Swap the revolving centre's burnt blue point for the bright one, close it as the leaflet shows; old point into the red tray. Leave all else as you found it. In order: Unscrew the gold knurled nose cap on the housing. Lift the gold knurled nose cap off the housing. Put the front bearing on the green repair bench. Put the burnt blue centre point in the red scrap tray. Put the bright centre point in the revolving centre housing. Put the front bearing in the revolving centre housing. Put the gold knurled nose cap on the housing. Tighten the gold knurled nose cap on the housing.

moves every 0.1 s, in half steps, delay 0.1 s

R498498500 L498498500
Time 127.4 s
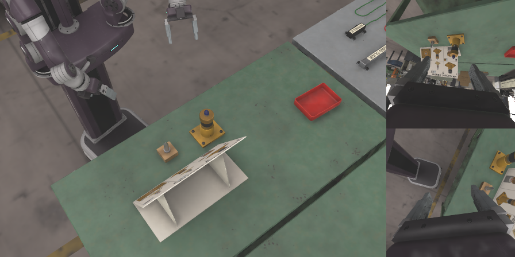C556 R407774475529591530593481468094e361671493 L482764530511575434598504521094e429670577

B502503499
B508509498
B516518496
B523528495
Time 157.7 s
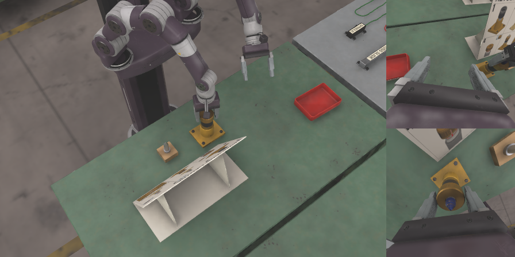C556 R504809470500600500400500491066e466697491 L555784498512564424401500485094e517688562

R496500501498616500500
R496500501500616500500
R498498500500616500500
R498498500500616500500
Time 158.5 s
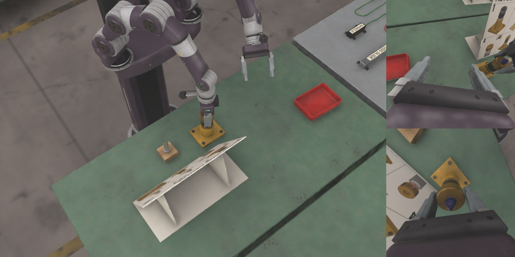C556 R504809470500600500500500600066e466697491 L555784498512564424401500485094e517688562

R498498500498616499500
R498498500500616500500
R498500500500614500500
R498500500500614500500
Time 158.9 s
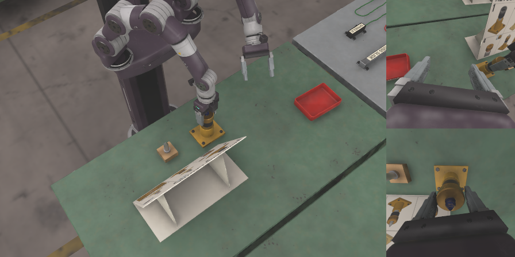C556 R504809470500600500574500567066e466697491 L555784498512564424401500485094e517688562

R499498502500614498500
R498498500500614498500
R496498501500614500500
R498498500500616500500
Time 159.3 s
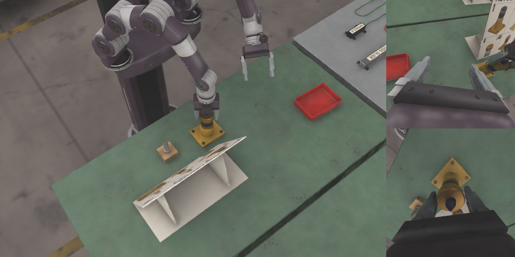C556 R504809470500600500600500491066e466697491 L555784498512564424401500485094e517688562

R498498500500616500500
R498498500498616499500
R498498500498614499500
R499498502500614500500
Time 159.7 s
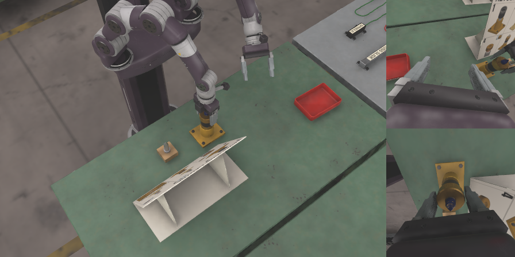C556 R504809470500600500560500420066e466698491 L555784498512564424401500485094e517688562

R498498500500614500500
R498498500500608500500
R498498500498568499500
R498498500498526500500
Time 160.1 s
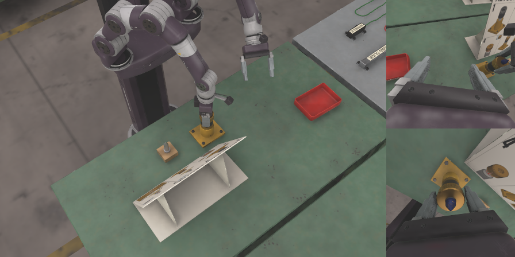C556 R504809470500600500483500401066e466698491 L555784498512564424401500485094e517688562

R496498501500504500500
R498498500500500500460
R498498500500498500460
R499500502500498500460
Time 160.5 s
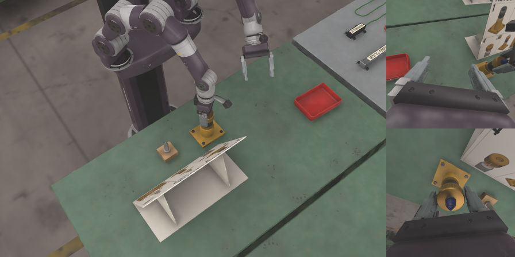C556 R504809470500600500471500404058e466698491 L555784498512564424401500485094e517688562

R499500502500500500490
R498500500500492500490
R498500500500454500490
R498498500500412500500
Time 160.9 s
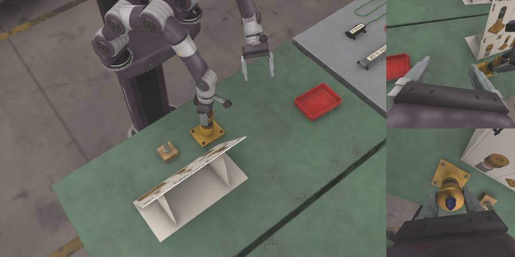C556 R504809470500600500473500404058e466698491 L555784498512564424401500485094e517688562

R499498502500390500500
R499498502500384500500
R499498502502386500500
R499498502502386501500
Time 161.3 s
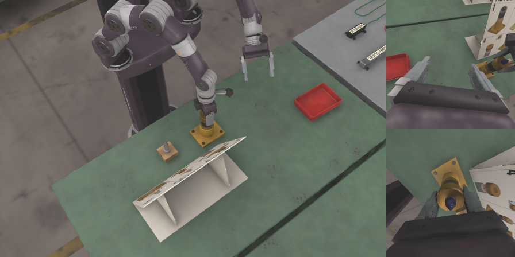C556 R504809470500600499543499410058e466697492 L555784498512564424401500485094e517688562

R499498502500386502500
R499498502500384502500
R499500502500386502500
R499500502500386502500
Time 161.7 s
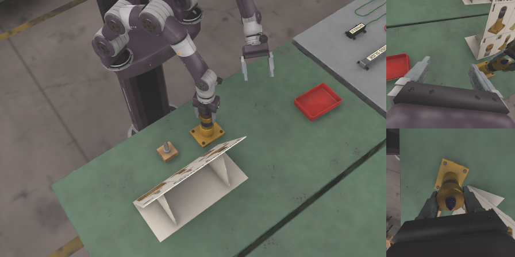C556 R504809470501600499596499471058e466697492 L555784498512564424401500485094e517688562

R499500502500386502500
R497500503500384502500
R497500503500384502500
R496500501500386502500
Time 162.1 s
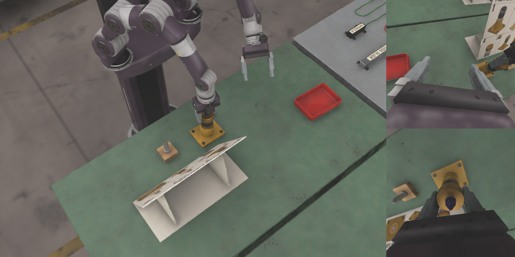C556 R504809470501600500586499552058e466697492 L555784498512564424401500485094e517688562

R496500501500386502500
R496500501499386502500
R498500500499384502500
R498500500499384502500
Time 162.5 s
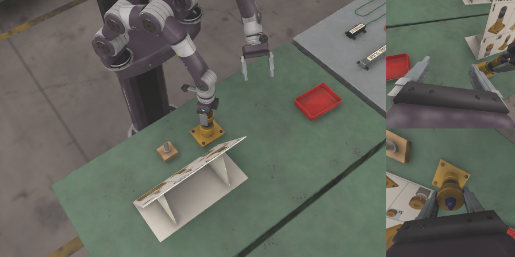C556 R504809470501600500520500598058e466697491 L555784498512564424401500485094e517688562

R498500500500386500500
R498500500500386500500
R498500500500384500500
R498500500500384500500
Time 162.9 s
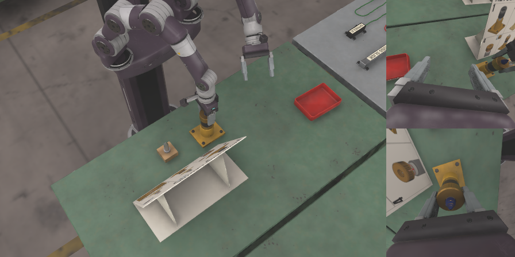C556 R504809470500600500441500581058e466698491 L555784498512564424401500485094e517688562

R498500500500386500500
R498500500500386500500
R498500500500386500500
R498500500500386500500
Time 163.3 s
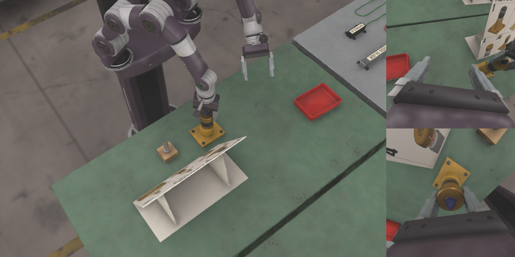C556 R504809470500600500401500510058e466697492 L555784498512564424401500485094e517688562

R498500500500386502500
R498500500500392502500
R498500500500432500500
R498500500500472500500
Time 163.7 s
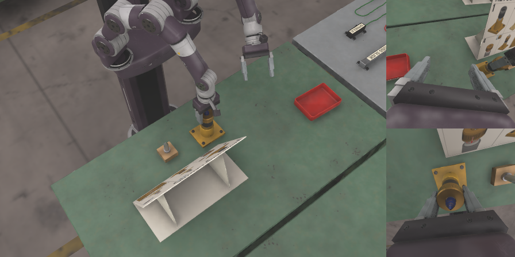C556 R504809470500600500424500435058e466698492 L555784498512564424401500485094e517688562

hold
hold
R498500500500502500510
R498500500500502500508
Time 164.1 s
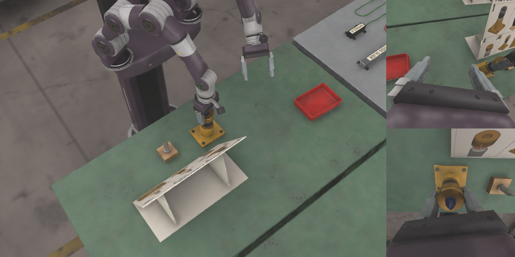C556 R504809470500600500433500426058e465697492 L555784498512564424401500485094e517688562

hold
hold
R499496502500508500500
R499498502500542500500
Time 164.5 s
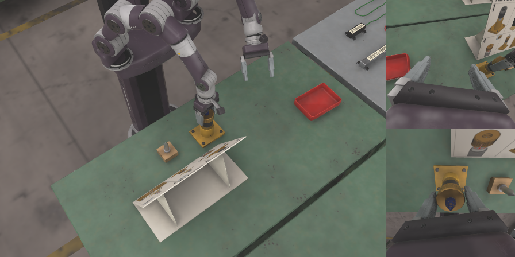C556 R504809470500600500433500426066e466698491 L555784498512564424401500485094e517688562

R498498500500578500500
R498498500500598500500
R498498500498602500500
R498498500498602500500
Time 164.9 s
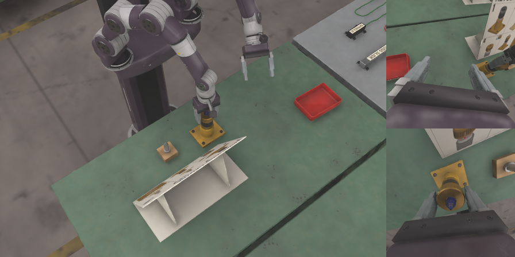C556 R504809470500600500407500464066e466698492 L555784498512564424401500485094e517688562

R498498500500602500500
R498498500500602498500
R498500500500602498500
R496498501500602500500
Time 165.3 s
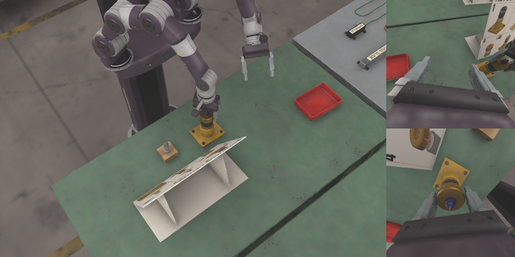C556 R504809470500600500407500537066e465698492 L555784498512564424401500485094e517688562

R496498501500602500500
R498498500500600500500
R498500500500602500500
R498498500500602500500
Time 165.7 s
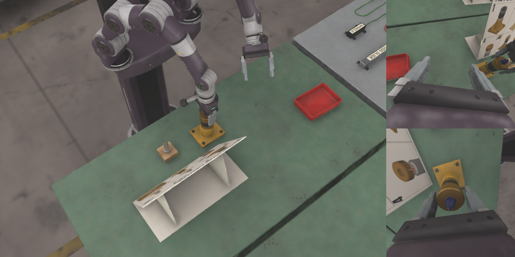C556 R504809470500600500456500590066e465698492 L555784498512564424401500485094e517688562

R498498500500602500500
R498498500500602500500
R498500500500594500500
R498498500500560500500
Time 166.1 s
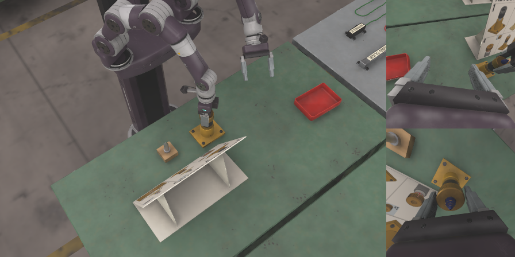C556 R504809470500600500528500596066e465698492 L555784498512564424401500485094e517688562

R499498502500524500500
hold
R496500501500500500460
R496498501500498500460
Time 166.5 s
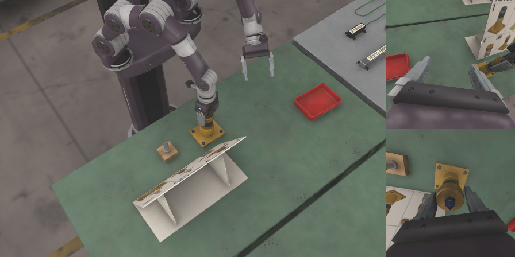C556 R504809470500600500554500584066e466698492 L555784498512564424401500485094e517688562

R498498500500498500460
R498498500500500498490
R498498500500494498490
R498498500500458500490
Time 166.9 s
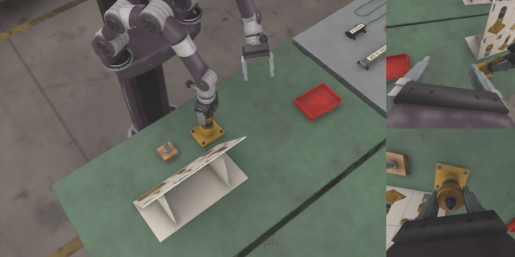C556 R504809470500600500553500585058e465698492 L555784498512564424401500485094e517688562

R498498500500420500500
R498498500500402500500
R498498500500398500500
R499498502500398500500
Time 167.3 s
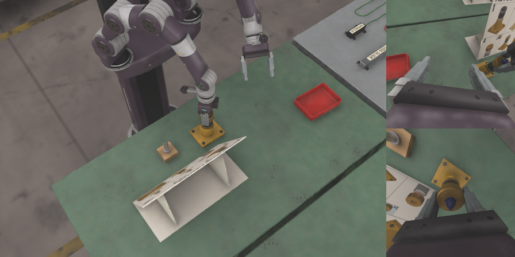C556 R504809470500600500509500600058e465698492 L555784498512564424401500485094e517688562

R499498502500400500500
R499498502500400500500
R499498502500398502500
R499498502500398502500
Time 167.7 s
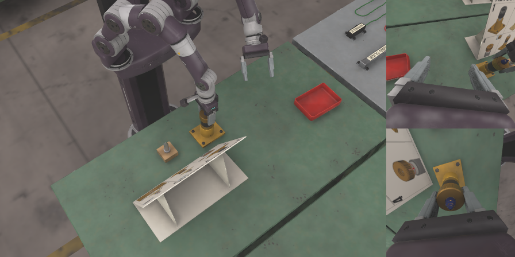C556 R504809470500600499440501580058e465698492 L555784498512564424401500485094e517688562

R499498502500398502500
R499498502500398502500
R499498502500398502500
R498498500500398500500
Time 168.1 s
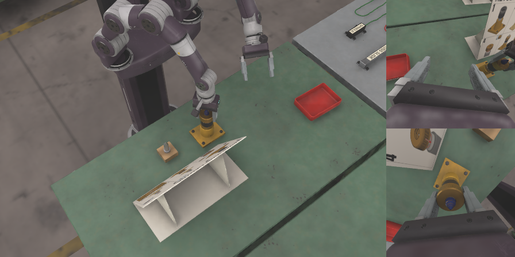C556 R504809470500600499402500519058e465698492 L555784498512564424401500485094e517688562

R498498500502398500500
R496498501502400500500
R498498500500406500500
R498494500500440500500
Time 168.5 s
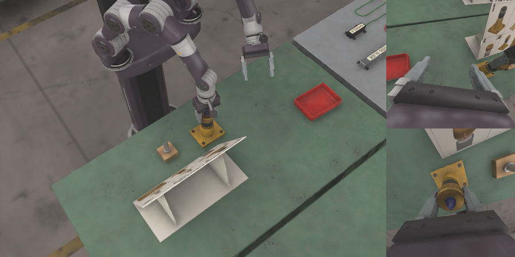C556 R504809470500600500415500448058e465698492 L555784498512564424401500485094e517688562

R499492502500476500500
hold
hold
hold
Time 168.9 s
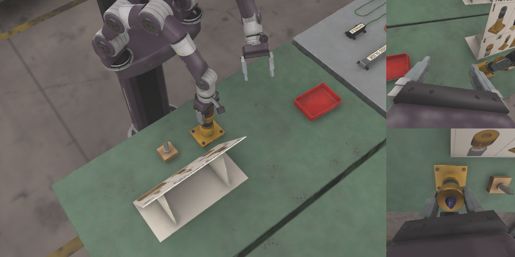C556 R504808470500600500432500426058e465697492 L555784498512564424401500485094e517688562

R498474499
R496450499
R496432499
R494424500500502500500
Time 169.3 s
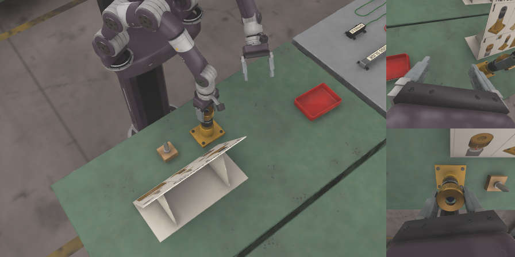C556 R504802470500600500432500427058e463694493 L555784498512564424401500485094e517688562

R483428492496508501500
R466442482492514500500
R447464470485522500500
R431482464481530499500
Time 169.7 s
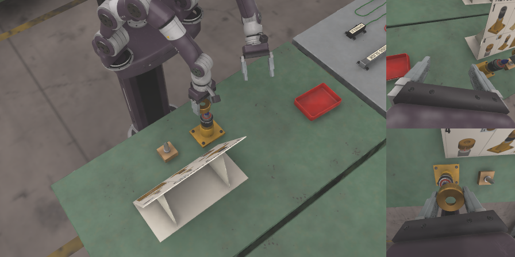C556 R500789467501600496427498432058e456686496 L555784498512564424401500485094e517688562

R424490462479532499500
R420490461478534502500
R422490460478534502500
R422492462477534500500
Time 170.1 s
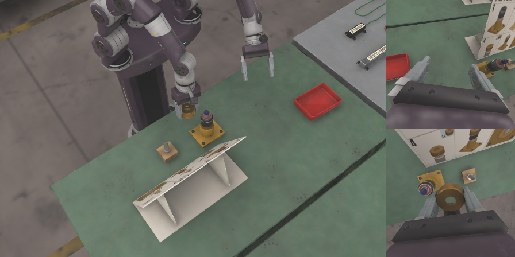C556 R484787459498598481413489451058e446681498 L555784498512564424401500485094e517688562

R422492462479532499500
R420490461479532499500
R420490461478534502500
R420492463478534502500 L494498501500502500476
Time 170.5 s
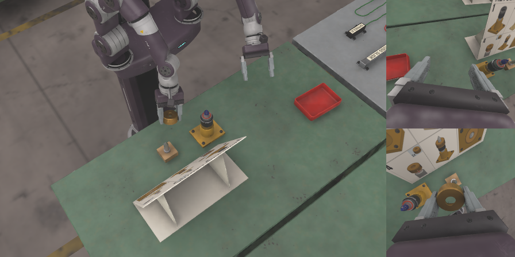C556 R468786450494595468404485475058e439679499 L555784498512564424401500485094e517688562

R420490463477534500500 L480498495500506500500
R420490461477534500500 L461496485500510500500
R418490463477534500500e477504500 L433494474500518500500
R418490463478534502500e483502492 L413494466500524500500
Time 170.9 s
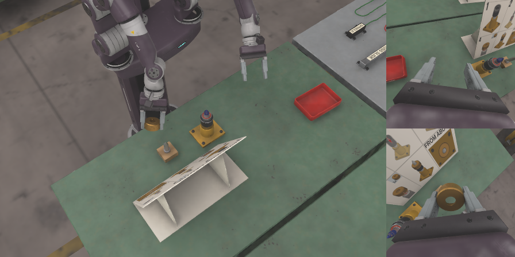C556 R452784442485589457401484501058e432680501 L550784495508565424401500490070e516688562

R420490463478534502500e487500489 L404494463500528500500
R420490463477534500500e486502487 L401494461500528500500
R419490465477534500500e488504486 L399492460500530500500
R419490467479534499500e490506484 L397494460500530502500
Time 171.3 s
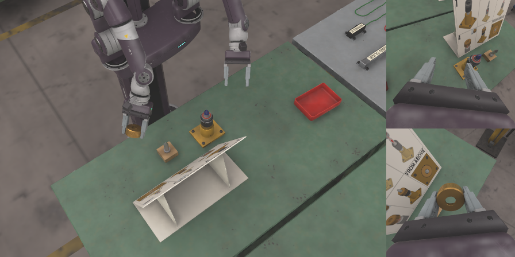C556 R435783434474582449405486527058e429680499 L530783487494565424400501509070e510687558

R421490466479532499500e488510485 L401498459500532502500
R419490465477532500500e487512483 L406506454500530500500
R419488465478534502500 L422522446500522500500
R421488466478534502500 L440534441
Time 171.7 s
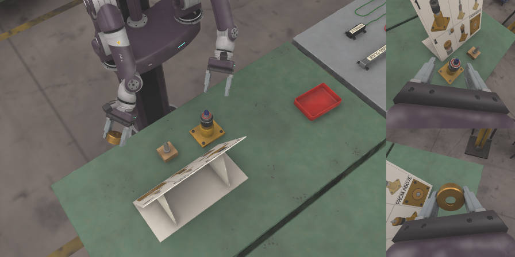C556 R419781426462574445414493550058e426681495 L510784478478566428404501529070e505687553

R435490473482528501500 L462538448499504502500
R449492480485522500500 L478532462
R469494491490514501500 L491518482
hold
